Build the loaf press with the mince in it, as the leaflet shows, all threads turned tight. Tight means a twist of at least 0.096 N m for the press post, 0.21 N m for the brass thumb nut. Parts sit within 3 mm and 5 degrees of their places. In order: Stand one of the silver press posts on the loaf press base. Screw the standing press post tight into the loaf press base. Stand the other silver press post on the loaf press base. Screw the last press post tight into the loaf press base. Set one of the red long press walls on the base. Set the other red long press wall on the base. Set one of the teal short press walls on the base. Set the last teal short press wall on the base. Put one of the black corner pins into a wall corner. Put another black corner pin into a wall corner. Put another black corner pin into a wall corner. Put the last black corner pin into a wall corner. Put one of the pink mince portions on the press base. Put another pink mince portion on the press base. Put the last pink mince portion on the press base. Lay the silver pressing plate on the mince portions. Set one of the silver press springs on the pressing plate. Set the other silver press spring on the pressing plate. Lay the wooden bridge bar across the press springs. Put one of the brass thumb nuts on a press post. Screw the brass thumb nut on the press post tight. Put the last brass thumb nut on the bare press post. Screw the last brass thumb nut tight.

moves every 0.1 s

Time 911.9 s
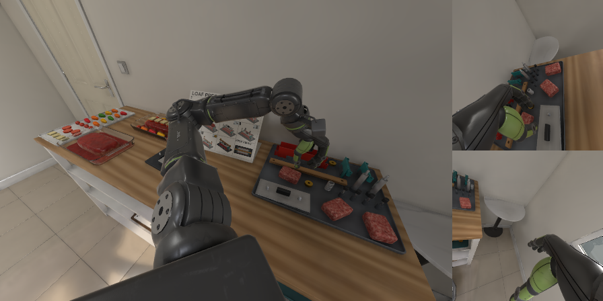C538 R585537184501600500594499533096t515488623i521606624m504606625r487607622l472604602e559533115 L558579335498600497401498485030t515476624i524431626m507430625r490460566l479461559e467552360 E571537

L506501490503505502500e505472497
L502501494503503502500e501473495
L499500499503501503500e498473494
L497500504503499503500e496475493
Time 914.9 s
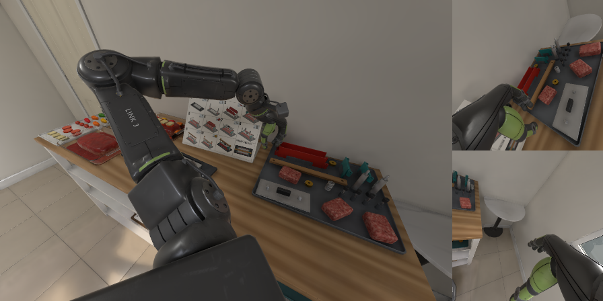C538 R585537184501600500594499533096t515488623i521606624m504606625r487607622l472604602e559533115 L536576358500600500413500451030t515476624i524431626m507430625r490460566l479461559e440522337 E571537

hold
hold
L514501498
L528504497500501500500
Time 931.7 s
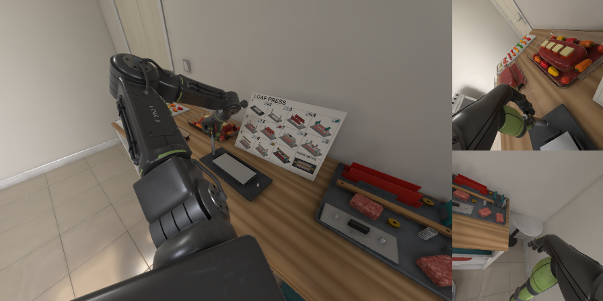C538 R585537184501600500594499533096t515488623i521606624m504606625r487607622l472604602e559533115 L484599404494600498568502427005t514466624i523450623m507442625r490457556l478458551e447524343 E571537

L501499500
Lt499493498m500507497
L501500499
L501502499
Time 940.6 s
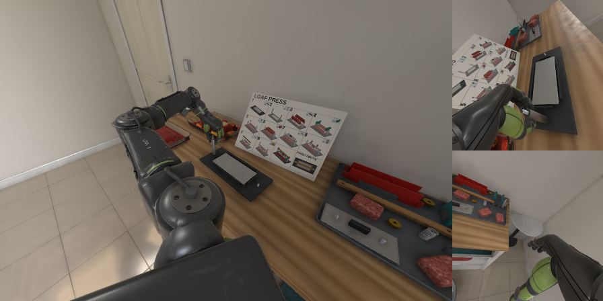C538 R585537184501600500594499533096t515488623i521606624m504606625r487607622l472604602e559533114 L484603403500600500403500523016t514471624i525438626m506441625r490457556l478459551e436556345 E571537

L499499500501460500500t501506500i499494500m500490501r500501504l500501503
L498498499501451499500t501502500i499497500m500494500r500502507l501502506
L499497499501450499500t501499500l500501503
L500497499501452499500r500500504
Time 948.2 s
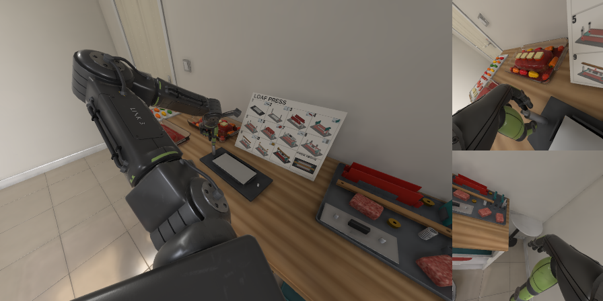C538 R585537184501600500594499533096t515488623i521606624m504606625r487607622l472604602e559533115 L483603403500600500528500404025t515473624i523433625m506433625r490459566l478461559e437522334 E571537

L501499499501446500500
L502499499500446500500
L502500498500446499500
L501501498500450499500t500495500i500504500m500505500
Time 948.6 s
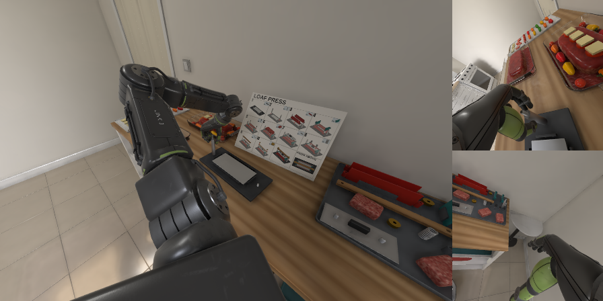C538 R585537184501600500594499533096t515488623i521606624m504606625r487607622l472604602e559533114 L483603402500600500592500461024t515473624i523433625m506434625r490459566l478461559e448529346 E571537

L501501498500459500500
L501500498500474500500i500504500m500505500e514512512
Lt500496500i500504500m500505500
L500498499500506500500t500496500i500504500m500505500e501491497
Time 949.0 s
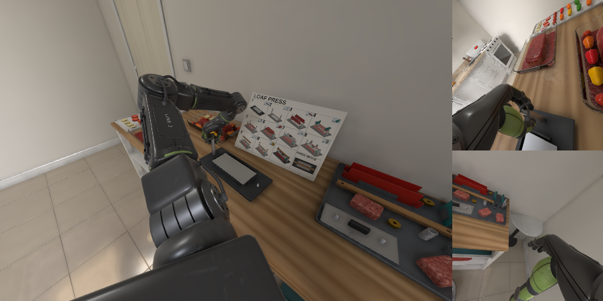C538 R585537184501600500594499533096t515488623i521606624m504606625r487607622l472604602e559533114 L483604401500600500600500491014t515468625i524439625m506440625r490459566l478461559e453535351 E571537

L500498499500521500500t500501500i500504500m500505500
L499498500500534501500i500505500m500500499
L500498501499546501500t500493498i500501499m500502498e477480478
L500498501499552500500t501484496i499503499m500504498r500500498l501500498
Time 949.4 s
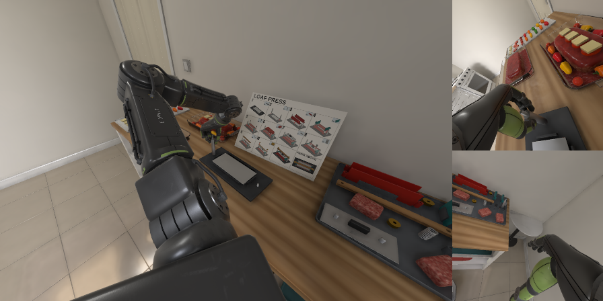C538 R585537184501600500594499533096t515488623i521606624m504606625r487607622l472604602e559533115 L483603402500600499580500440012t516469625i524442625m506442625r490459566l478461559e448527345 E571537

L500499500499554500500t501478493i499505498m499508497r500500497
L499499500500554501500i499506498m499508497l501499497
L499499501500554501500r500500497
L499499502499549500500r500500497l501500498
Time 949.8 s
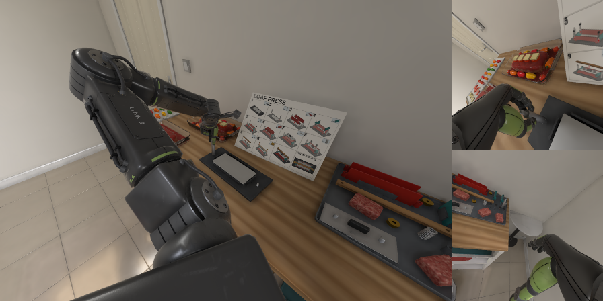C538 R585537184501600500594499533096t515488623i521606624m504606625r487607622l472604602e559533115 L483603402499600499512499401009t517466624i524442625m506442625r490459562l479460556e437521333 E571537

L499499502499541500500t499481493l500500498
L500499502500536500500r500500497l500500498
L500499503501533500500e484513492
L499500503501530500500t498482493i499507497r500499497l500499498e476532495
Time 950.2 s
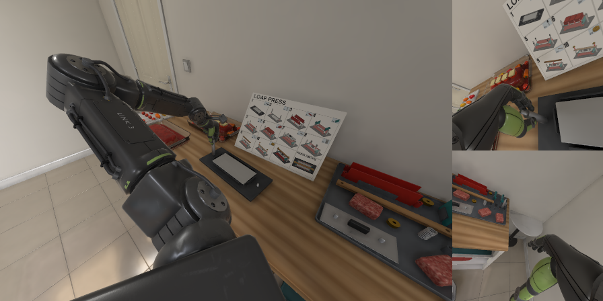C538 R585537184501600500594499533096t515488623i521606624m504606625r487607622l472604602e559533115 L483603403499600500465500406009t517466624i524442625m506443625r490459559l479460554e430523327 E571537

L499500503500530500500e475544498
L500501503499532501500
L501501503499534501500r500499498l500499498
L501501503498538500500
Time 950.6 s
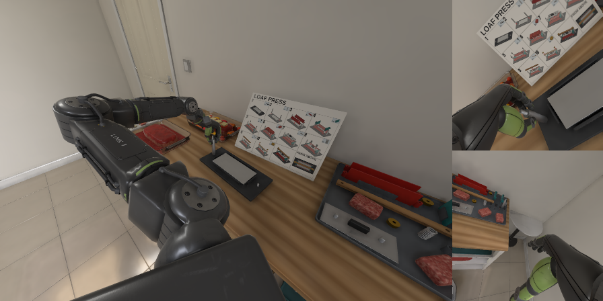C538 R585537184501600500594499533096t515488623i521606624m504606625r487607622l472604602e559533115 L484603403499600501426500433009t517466624i524441625m506443625r490458557l478459552e423541328 E571537

L502502503498542500500
L503502502498547501500
L503502502499551501500t497482494i498507498r499499500
L503502501498550500500
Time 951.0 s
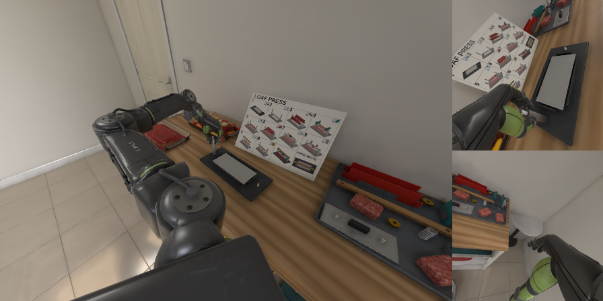C538 R585537184501600500594499533096t515488623i521606624m504606625r487607622l472604602e559533115 L484603403500600501400500504009t517466624i524441625m505443625r490457556l478458551e428554338 E571537

L503502501498543500500
L504502500499531501500
L503502500499516501500
Lt496482494
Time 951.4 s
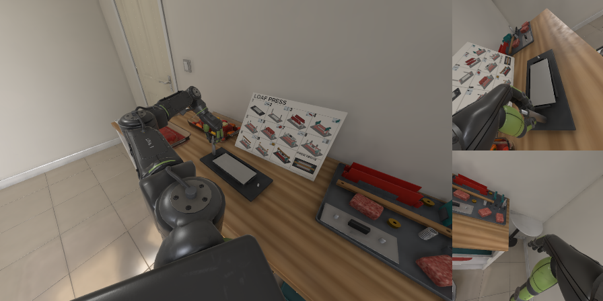C538 R585537184501600500594499533096t515488623i521606624m504606625r487607622l472604602e559533115 L484603403500600501408500540009t517466624i524442625m505443625r490457556l478458551e438556347 E571537

hold
hold
L501500501500500500500
hold
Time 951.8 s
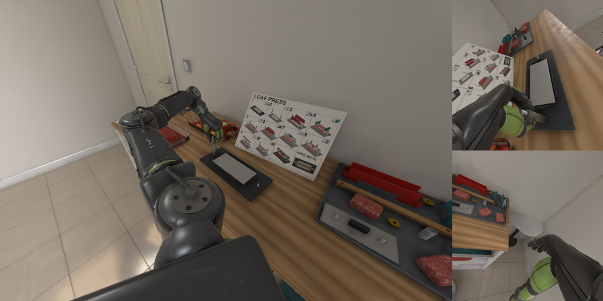C538 R585537184501600500594499533096t515488623i521606624m504606625r487607622l472604602e559533115 L484603403500600501409500540009t515466624i524442625m505442625r490457556l478458551e438556347 E571537

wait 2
L503501500499499500500t498488496i499505498m500505498
L504502500499498501500t499496499i500501499m500502499
L504502500499496501500t500501500i500498500m500499500
L503502501499493500500t500503500i500496500m500496500
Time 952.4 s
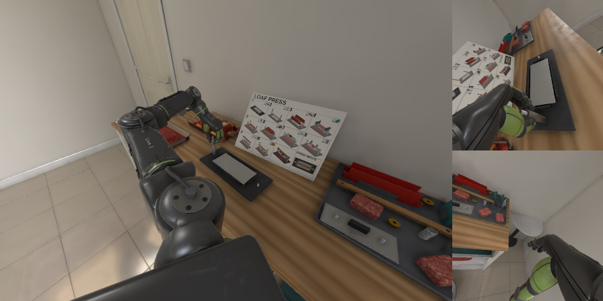C538 R585537184501600500594499533096t515488623i521606624m504606625r487607622l472604602e559533115 L484603403500600501408500539010t515467625i524442624m505443625r490457556l478458551e437556347 E571537

L503501501500484500500t500504500i500494501m500493501
L501499500500473500500t500506499i500493500m500492500r500500503l500501501
L500498499501461500500i500496500m501494500r500501504l501502505
L499497499501452499500t500502500i499498500r500502507l500502504
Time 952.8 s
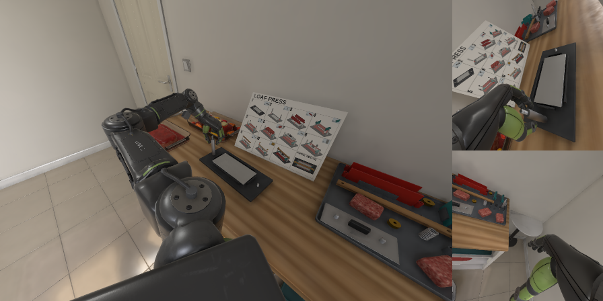C538 R585537184501600500594499533096t515488623i521606624m504606625r487607622l472604602e559533114 L484604403499600500400499500024t515473624i524434625m506434625r490458558l478459552e429555339 E571537

L499497499501451499500l501501506
L500497499501452499500r500500503
L501497500502457499500r500500502l501500504
L502497500502462499500r500500502l500500502
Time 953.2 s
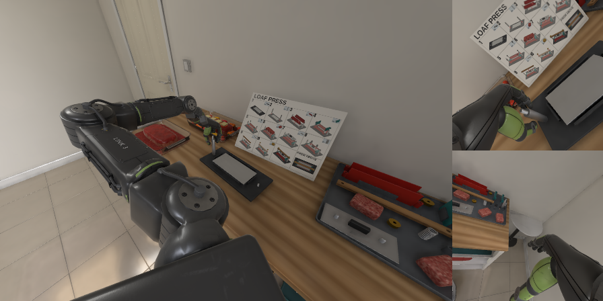C538 R585537184501600500594499533096t515488623i521606624m504606625r487607622l472604602e559533115 L483604403499600500423499436025t515474624i523433625m506433625r490459564l479461558e423542328 E571537

L502497500501466499500
L502498499500468499500r500501501
L502498499500469499500r500501501
L502499499501469499500e517478504
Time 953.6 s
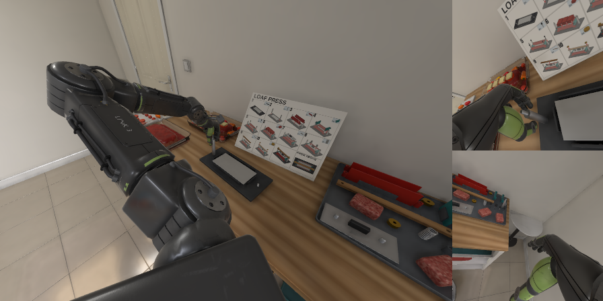C538 R585537184501600500594499533096t515488623i521606624m504606625r487607622l472604602e559533115 L483603403499600500463499407025t515474624i523433625m506433625r490460566l478461559e430524327 E571537

L501499500501467499500
L500499500501465499500
L500499500500458499500
L501499499500451499500
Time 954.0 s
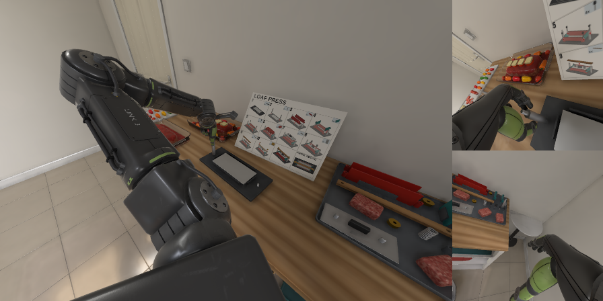C538 R585537184501600500594499533096t515488623i521606624m504606625r487607622l472604602e559533115 L483603403500600500516500401025t515474624i523433625m506433625r490460566l478461559e436521332 E571537

L502499499501448500500
L502499499501446500500
L502500499500446500500
L501500499500448499500t500495500i500503500m500504500
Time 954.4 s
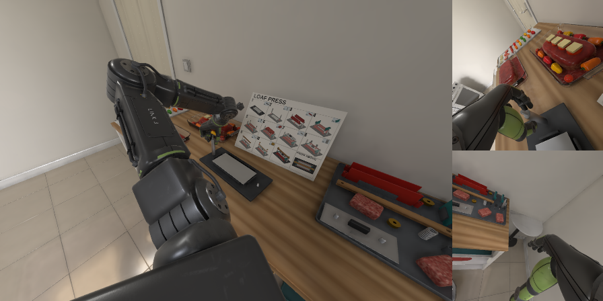C538 R585537184501600500594499533096t515488623i521606624m504606625r487607622l472604602e559533115 L483603402500600500575500433025t515474624i523433625m506433625r490460566l478461559e446527344 E571537

L501501498500455499500i500504500
L501500498500464500500t500495500m500504500
L501500498500480500500t500496500i500504500m500505500
L501499499500496500500t500496500i500504500
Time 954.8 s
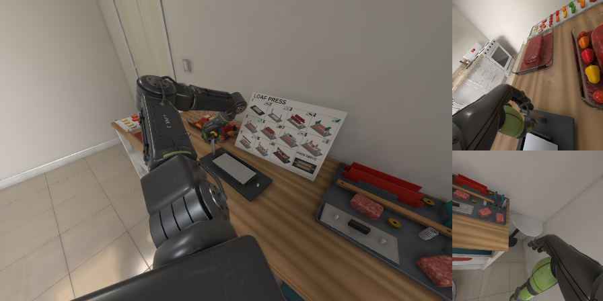C538 R585537184501600500594499533096t515488623i521606624m504606625r487607622l472604602e559533114 L483604401500600500599500489016t515468625i523438625m506438625r490460566l478461559e452536351 E571537

L500498499500512500500t499500500i500504500m500505500
L500498500500526500500t500501500i500500501m500505500
L500499500500540501500t500493498i500502499m500502499r500500499
L500499500499549501500t501485495i499505498m500503498r500500497l501500498
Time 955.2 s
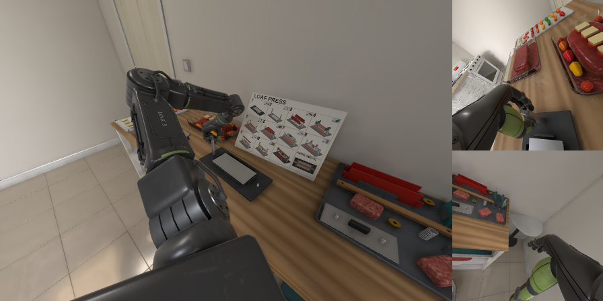C538 R585537184501600500594499533096t515488623i521606624m504606625r487607622l472604602e559533115 L483604402500600500590500456012t515469625i524440626m506442625r490460566l478461559e449530347 E571537

L500498501499553500500t501483495i499506498m500503498
L500498501499554500500t501483494i499506498m500505497r500500497l501499497
L500498502500554500500t502482494m500506497r500500497
L500498502500552500500t502482494i499507498l501500498
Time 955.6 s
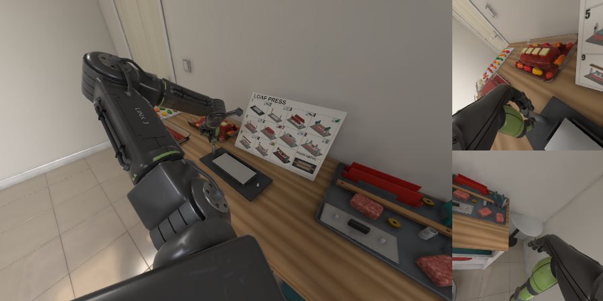C538 R585537184501600500594499533096t515488623i521606624m504606625r487607622l472604602e559533115 L483604402500600499530499405010t515466624i524441625m506442625r490460562l479460556e437522334 E571537

L501498502500546500500r500500497l500500498
L501499502500538500500l500500498e492495487
L501499502500533500500
L501499503501530500500t501482494i498507497r500499497l500499498e485516495
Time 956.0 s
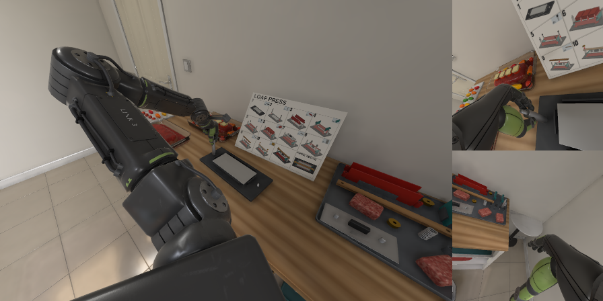C538 R585537184501600500594499533096t515488623i521606624m504606625r487607622l472604602e559533115 L483604402500600499476499403010t516466624i524440625m507442625r490460560l479460554e433521328 E571537

L501499503500528500500e477533497
L501500503500529501500
L501500503499532501500t500482493r500499499l500499498
L502501502499534500500
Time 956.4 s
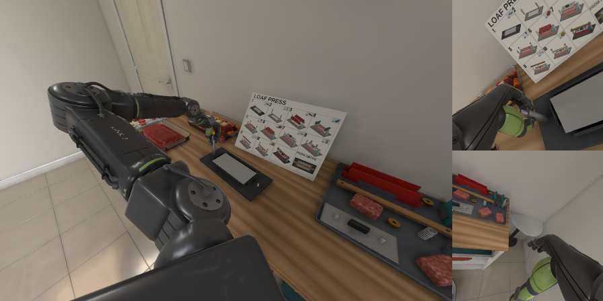C538 R585537184501600500594499533096t515488623i521606624m504606625r487607622l472604602e559533115 L483604403499600500432500427010t517466624i523440625m507443624r490459557l478459552e424536328 E571537

L503501502499538500500
L503501502499545501500t499482494r500499499
L503502501498550501500
L504502501498553501500
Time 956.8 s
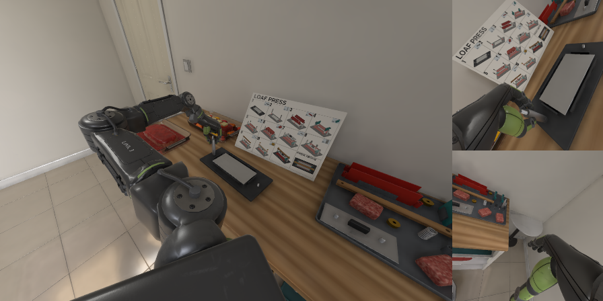C538 R585537184501600500594499533096t515488623i521606624m504606625r487607622l472604602e559533115 L484603403500600501402500482010t517466624i523440625m507442624r490458556l478458551e426552336 E571537

L504502500498549501500
L504501499498541500500
L504501499498528500500
L503501499499514501500
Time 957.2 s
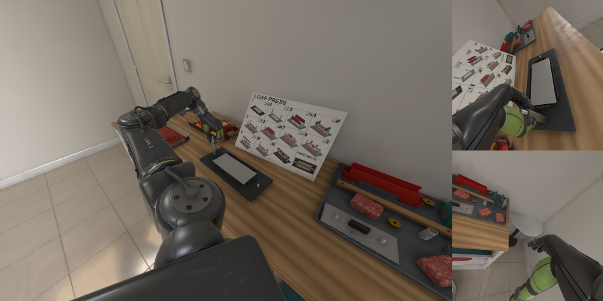C538 R585537184501600500594499533096t515488623i521606624m504606625r487607622l472604602e559533115 L484603403501600501407500537010t517466624i523440625m507443624r490458556l478458551e438556347 E571537

hold
L503501499
Lt498482494i499507498r499499500
L501499500500500500500
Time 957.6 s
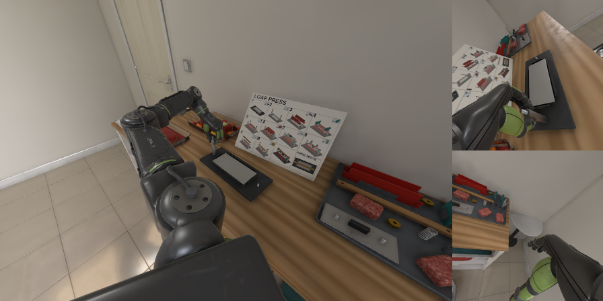C538 R585537184501600500594499533096t515488623i521606624m504606625r487607622l472604602e559533115 L484603403500600501410500543010t516466624i523440625m507442624r490458556l478458551e439556347 E571537

hold
hold
hold
L501499500500500500500
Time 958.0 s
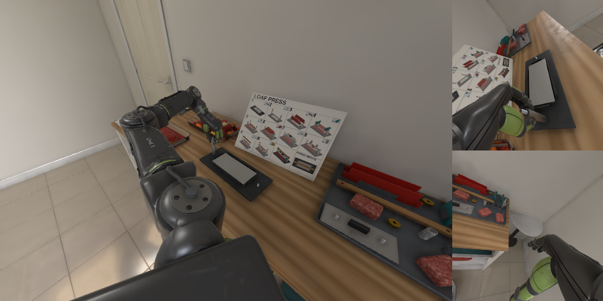C538 R585537184501600500594499533096t515488623i521606624m504606625r487607622l472604602e559533115 L484603403501600502410500543010t516465624i524440625m507442625r489457556l478458551e438556347 E571537

hold
hold
hold
L501499500500500500500
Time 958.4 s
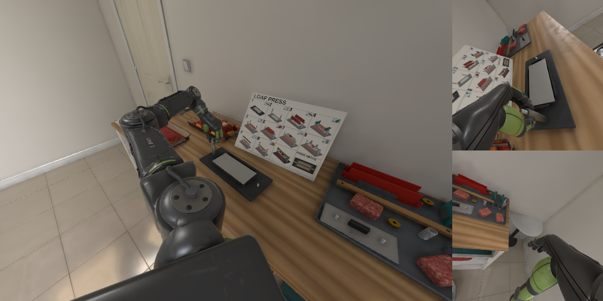C538 R585537184501600500594499533096t515488623i521606624m504606625r487607622l472604602e559533115 L483603403501600502410500543010t516465624i524439625m507441625r489457556l478458551e438556347 E571537

hold
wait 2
L503501499499499501500t499487495i499507498m499506497
L504502499498498501500t500495498i500503499m500502499
L504502499499497501500t500501500i500499500m500499500
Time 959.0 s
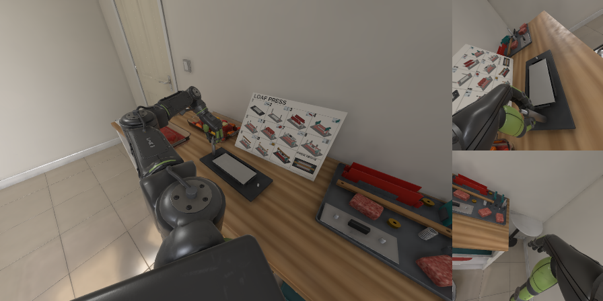C538 R585537184501600500594499533096t515488623i521606624m504606625r487607622l472604602e559533115 L484603403501600501409500542010t515466624i524440625m506442624r489457556l478458551e438556347 E571537

L503501500500494501500t500502500i500496500m501496501
L502501500500484501500t500503500i500494500m500494501
L501500500500472500500t500506500i500493501m500493501r500500503l500501501
L500498499501460500500t500506500i500497500r500501504l501502505
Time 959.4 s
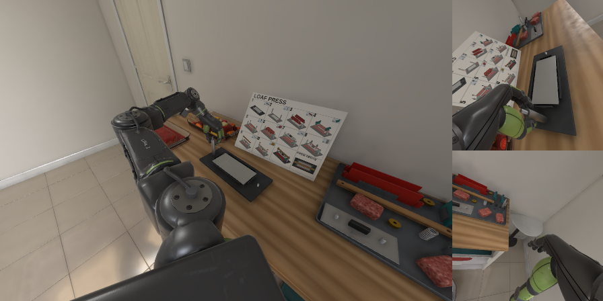C538 R585537184501600500594499533096t515488623i521606624m504606625r487607622l472604602e559533114 L484604403500600500402500519020t515470624i524434625m507436625r489457557l478458551e433555343 E571537

L499498499502452500500t500504500r501504505l500502504
L499497499502449499500t500501500r500502505l501502506
L499497499502451499500r500499504
L500497500501456499500t500499500r500499503l501500504
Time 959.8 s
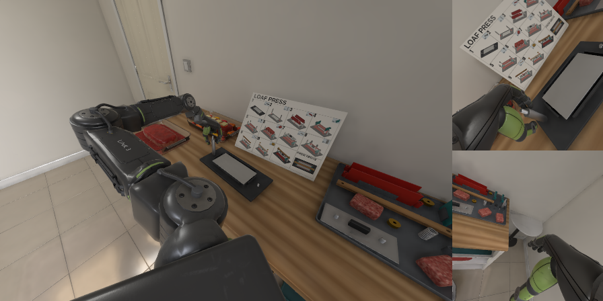C538 R585537184501600500594499533096t515488623i521606624m504606625r487607622l472604602e559533115 L483604403499600500414499449025t515474624i524434625m507433626r490459563l478461557e423546330 E571537

L502498500501461499500r500500502
L502498500501465499500e516448494
L502498499501469499500r500501501
L502498499501471499500e524461501
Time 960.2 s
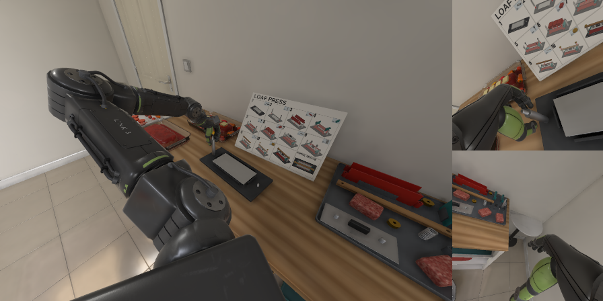C538 R585537184501600500594499533096t515488623i521606624m504606625r487607622l472604602e559533115 L483604403499600500452499412025t515473624i524434625m507433626r490460565l479461560e429525327 E571537

L502498498500470499500r500500501
L501499499500468499500e514488506
L501499500501467499500
L501499501501461499500
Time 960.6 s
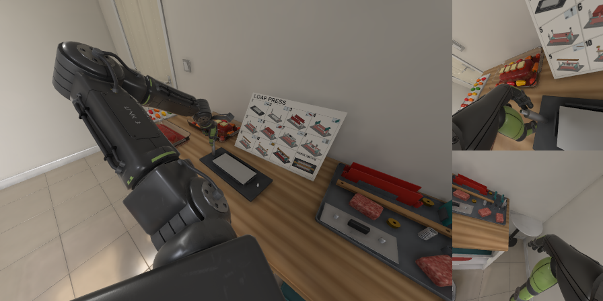C538 R585537184501600500594499533096t515488623i521606624m504606625r487607622l472604602e559533115 L483604403500600500496500400025t515473624i524434625m507433626r490460566l479461560e435519330 E571537

L500499500501452499500
L501499499501446500500
L502499499501445500500
L502500499500446499500e529516530
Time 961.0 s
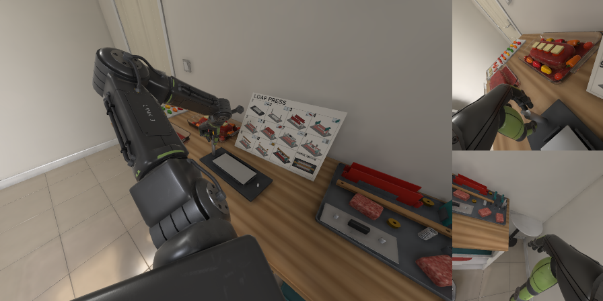C538 R585537184501600500594499533096t515488623i521606624m504606625r487607622l472604602e559533115 L483603402500600500565500424025t515473624i524434625m507433626r490460566l479461560e445522340 E571537

L501500499500447499500t500497500i500502500m500504499
L501500498500453500500t500495500i500504500m500506499
L501500498500463500500
L501500498500478500500t500496500i500504500m500504500
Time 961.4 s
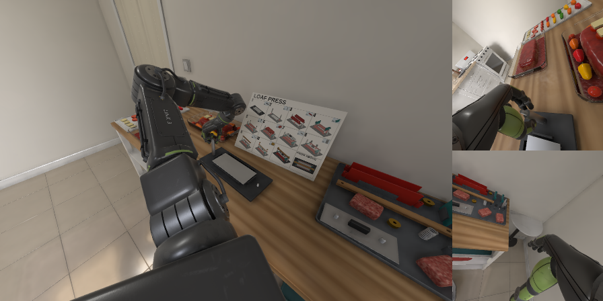C538 R585537184501600500594499533096t515488623i521606624m504606625r487607622l472604602e559533114 L483604402500600500598500483017t515469624i524437625m507438625r490460566l479461560e454530350 E571537

L500499499500494500500t500501500i500504500m500504500
L500499499500511500500t500501500m500504500
L500499500500525500500i500504500m500505500
L500498500500539500500i500504500m500499500
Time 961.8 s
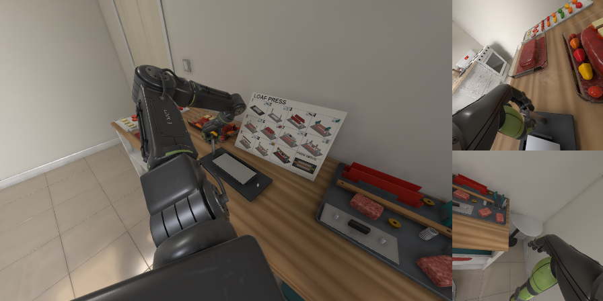C538 R585537184501600500594499533096t515488623i521606624m504606625r487607622l472604602e559533114 L483604402500600500598500478014t515470624i524440625m507442625r490460566l479461560e453529349 E571537

L500498501499549500500i499504500
L501498500499553501500t500498500i499501500m500501500
L500499500499554501500t500491498i499502499m499505499r500500499l500500499
L500500500499554500500t501485496i499505498m499508498r500500497l500500497
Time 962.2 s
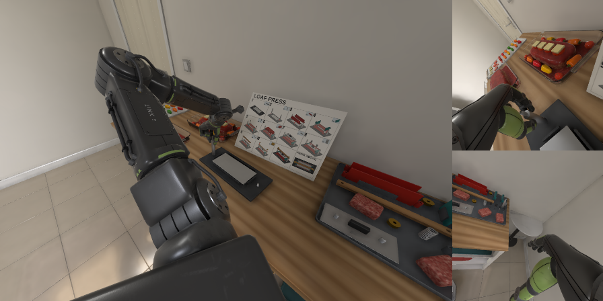C538 R585537184501600500594499533096t515488623i521606624m504606625r487607622l472604602e559533115 L483604402500600499550500413012t516470625i524443625m506443625r490460566l479461559e443520337 E571537

L500499500500553500500t501480493i498508497m499509496
L500499500500546500500r500500497l501500497
L500500500500536500500t499481494i498509497r500500497l501499498e493494487
L500499501500531500500t499482494i499510496l501499498
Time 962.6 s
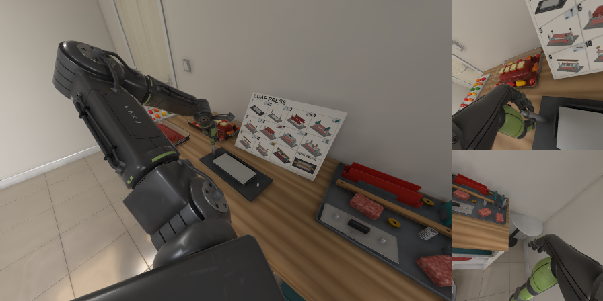C538 R585537184501600500594499533096t515488623i521606624m504606625r487607622l472604602e559533115 L483604403500600500484500401009t517468624i523442625m506444625r490460562l479460556e435518329 E571537

L500499502500529501500m500508496r500500497l500500498e484515495
L499500502500527501500t498482494l500500498e472536497
L499500502499528500500i498509497r500499497l500500498
L499501502499531500500
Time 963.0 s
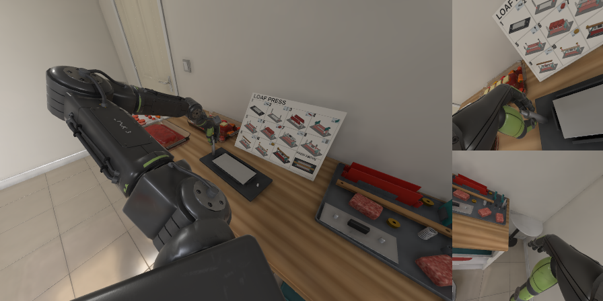C538 R585537184501600500594499533096t515488623i521606624m504606625r487607622l472604602e559533115 L483604403499600500449500414009t517468624i524443625m506444625r490460559l479460554e426529327 E571537

L500501502499533501500r500499498l500499498
L500502502499536501500
L501502502498542501500
L501503501498548501500t497482494r500499499l500499499
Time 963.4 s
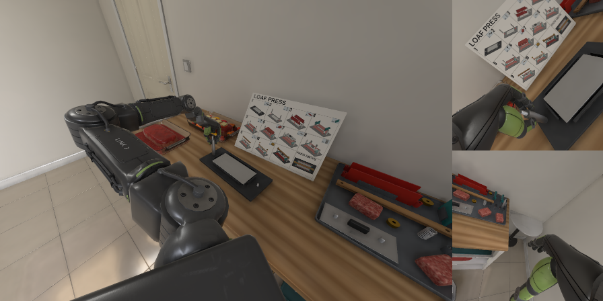C538 R585537184501600501594499533096t515488623i521606624m504606625r487607622l472604602e559533115 L484603403500600501409500458009t517467624i524443625m506444625r490459557l478459552e423548332 E571537

L501503501498552501500
L502503500498551501500
L502503500498544501500t497483494r499499499
L502502500498533501500
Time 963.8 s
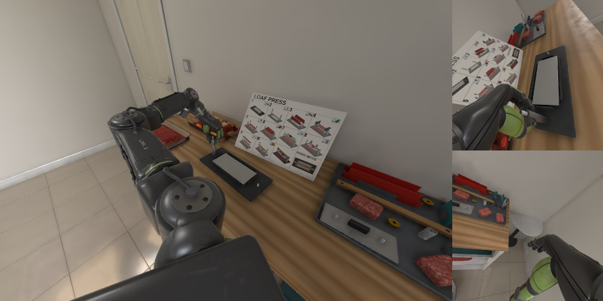C538 R585537184501600500594499533096t515488623i521606624m504606625r487607622l472604602e559533115 L484603403500600501404500529009t516468624i524443625m506444625r490458556l478458551e435556345 E571537

L501502500499517501500
hold
L501502501499501500500
hold
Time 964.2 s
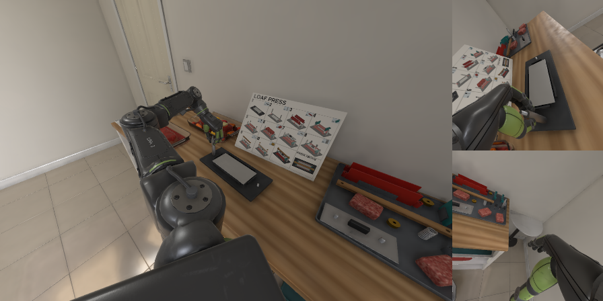C538 R585537184501600500594499533096t515488623i521606624m504606625r487607622l472604602e559533115 L484603403501600501410500543009t515468624i524443625m506444625r490457556l478458551e439556348 E571537

hold
L501500501500500500500
hold
hold
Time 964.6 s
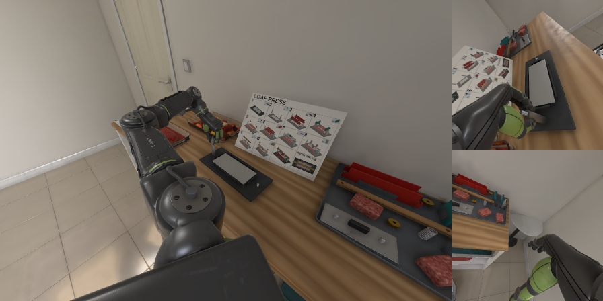C538 R585537184501600500594499533096t515488623i521606624m504606625r487607622l472604602e559533115 L484603403501600501410501544009t515468624i524443625m506444625r490457556l478458551e438556347 E571537

hold
L502501501499499501500t499487496i498507498m500506498
L502502501499497501500t499495499i499502499m500502499
L502502501499496501500t500501500i500499500m500499500
L502502501499494501500t500503500i500497500m500497500
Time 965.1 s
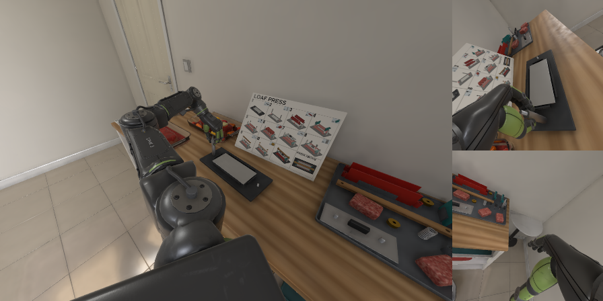C538 R585537184501600500594499533096t515488623i521606624m504606625r487607622l472604602e559533115 L484603403501600501409500541011t515469624i524442625m506443625r490457556l478458551e438556347 E571537

L502502501500484501500t500505500i500495500m500495500
L501500501500473500500t500507500i500491500m500490500r500502504l500502503
L499498499500461499500t500504500i500492500m500492500r500501504l500501503
L499497499501453499500t501500500i500496500r500502507l501502505
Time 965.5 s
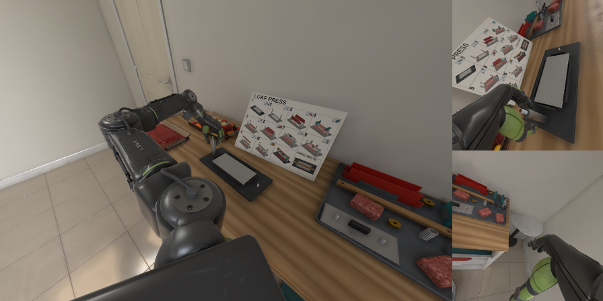C538 R585537184501600500594499533096t515488623i521606624m504606625r487607622l472604602e559533114 L484604403500600500400500495027t515475624i524433625m506433625r490459559l478459554e430554339 E571537

L500497499502450500500t500498500l501501502
L501497499502450499500r500500504l500500502
L501497500502456499500r500500502l501501503
L501497500501462499500r500500502
